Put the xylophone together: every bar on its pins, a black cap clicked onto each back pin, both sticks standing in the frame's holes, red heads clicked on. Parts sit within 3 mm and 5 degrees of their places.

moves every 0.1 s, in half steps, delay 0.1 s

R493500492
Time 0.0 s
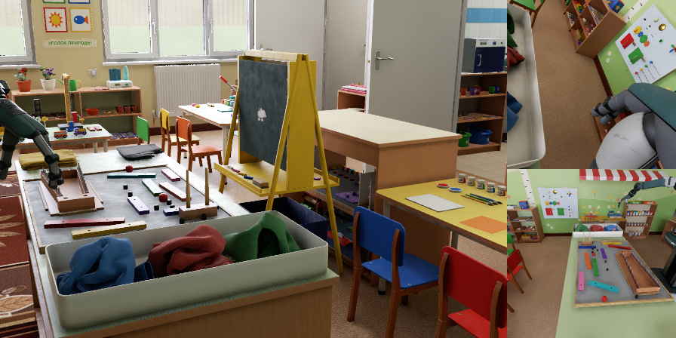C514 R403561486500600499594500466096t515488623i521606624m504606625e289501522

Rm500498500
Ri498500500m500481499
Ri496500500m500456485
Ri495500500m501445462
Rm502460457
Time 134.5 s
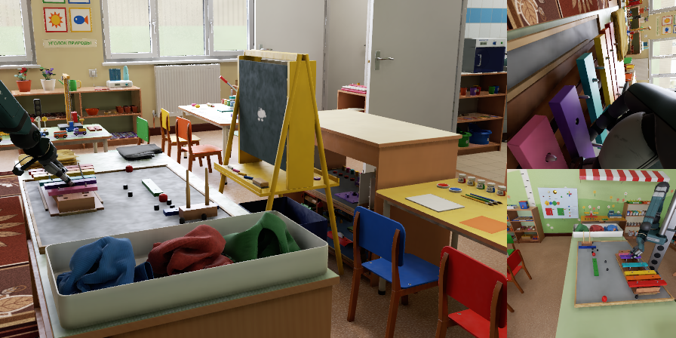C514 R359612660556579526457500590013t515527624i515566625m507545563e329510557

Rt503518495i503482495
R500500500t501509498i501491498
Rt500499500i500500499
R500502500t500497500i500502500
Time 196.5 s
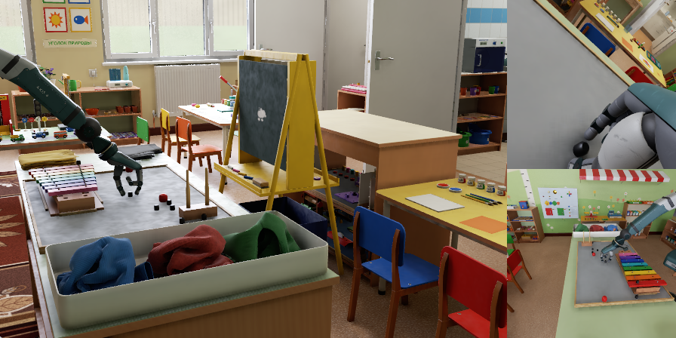C514 R402625675500600500594500534015t515525624i515568626m507543574e310514641

hold
Rt500505500i500494500
hold
Rt500505500i501493499
Rt500504500i501492499
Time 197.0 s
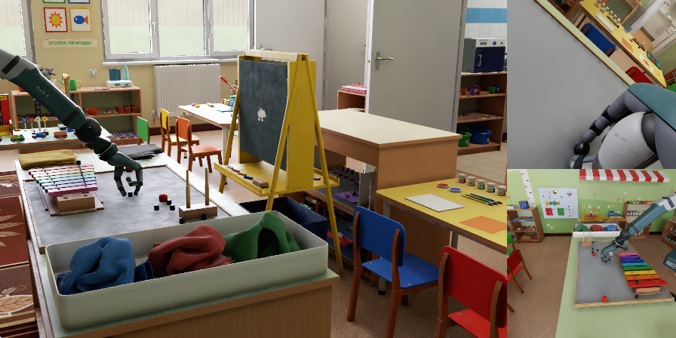C514 R401624675500600500594500534008t515530624i515563626m507544574e310514641

Rt500504500
Rt499504500i500496500
Rt500502499i500498499
Rt501506498i501494498m500500497
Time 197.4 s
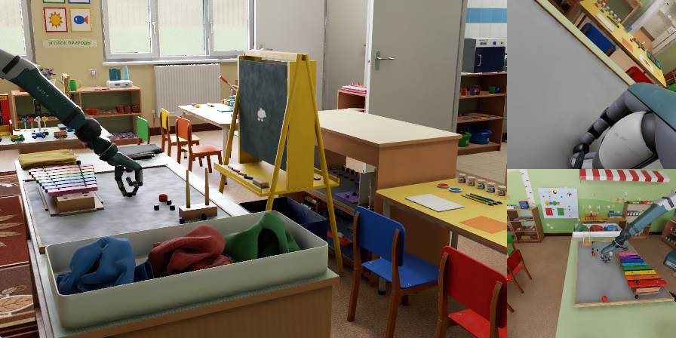C514 R401624675500600500594500534004t515532625i516559626m507544574e310514641

Rt501508497i501492497
Rm500500497
Rt501509498i502491497m500500497
Rm500500497
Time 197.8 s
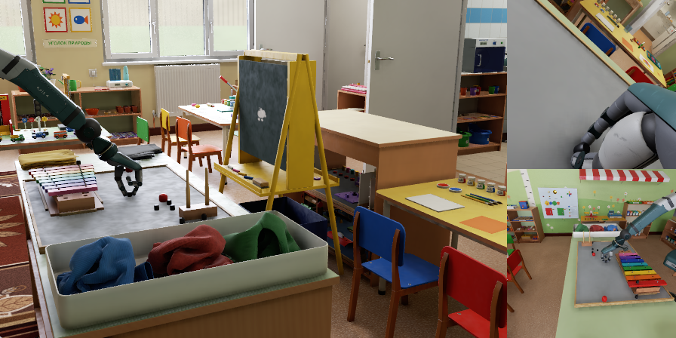C514 R401625675500600500594500534003t515533624i516558625m507544571e310514641

Rm500500497
Rm500500497
Rt500507498i500493498m500500497
Rt500504499i500496499m500500497
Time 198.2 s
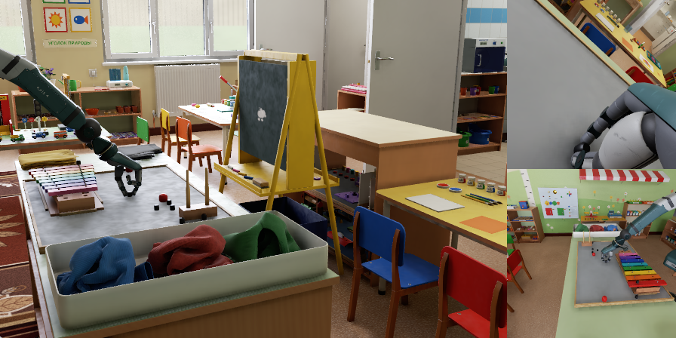C514 R401625675500600500594500534003t515533624i516558625m507544567e310514641

Rt500503499i500497499
Rm500500501
R495500512
Rt501504499
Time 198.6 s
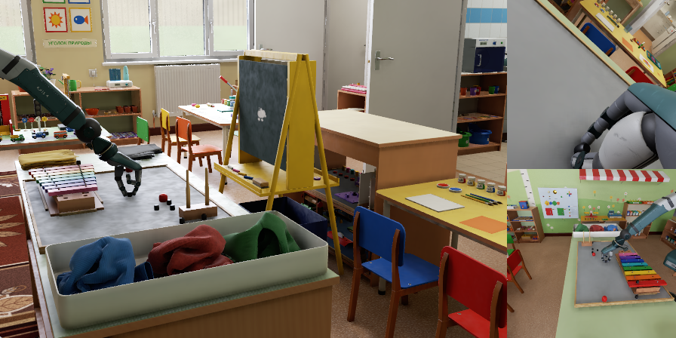C514 R402624675500600500594500534004t515532624i516559625m507544566e310514641

hold
hold
R494476513
R489452516
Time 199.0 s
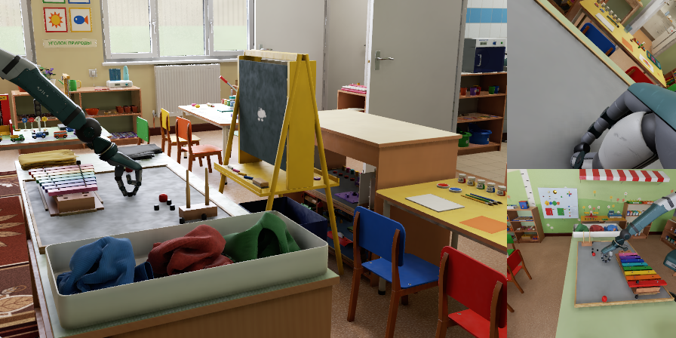C514 R402623675500600500594500534004t516532624i516559625m507544567e309514641

R465444535499496498500
R437454555499490498500
R419466568497486499500
R412474572498484501500m500500501
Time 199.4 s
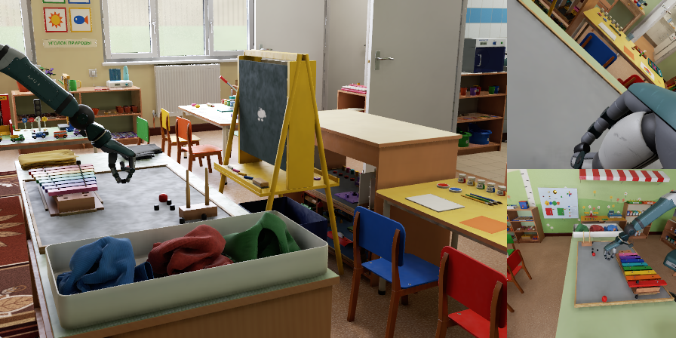C514 R392613682500600500592500540004t516532624i516559625m507544567e300507641

R410478576498482501500t500505499i500495499
R408478577498482501500i501494499m499500500
R408478577498482501500t500506498i501493498m500500498
R408478577500482500500t500507498i501492497
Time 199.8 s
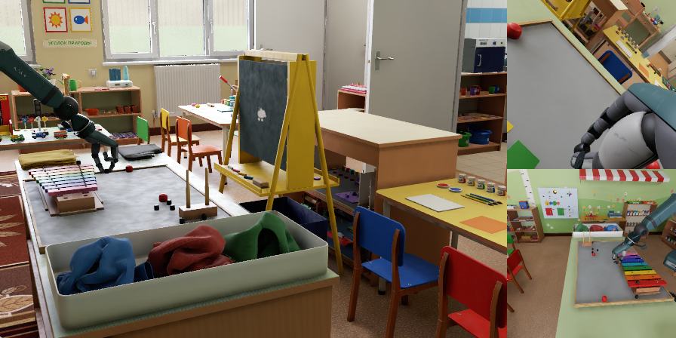C514 R376608693500600499586500551003t515533624i516558626m506544567e290502642

R407478578499480498500t501508498i501492497m500500497
R407478578500480500500t501509497m500501498
R407480578498480501500m500501498
R411486573498482501500
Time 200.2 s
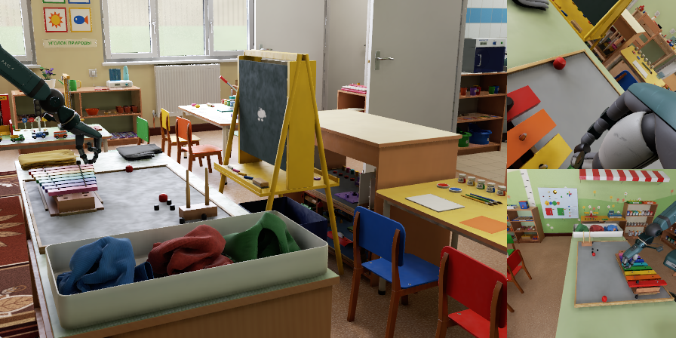C514 R360604706500600499577500563003t516533624i516558625m507545564e282499643

R431502557500486500500
R453518539
R473518525500498500500t500507499i501493498m500500499
Rt500504500i500496499m499500500
